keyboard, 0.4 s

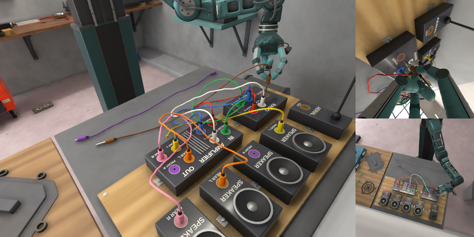R 269 321 604, -12 62 -77, -11 -78 -61, 21, tips 0 29 106, 11 7 151, -12 7 151. Base. Camera 436, -5 61 79, 100 8 0

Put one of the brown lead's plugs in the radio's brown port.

> a2 f12 s1 k1 x15
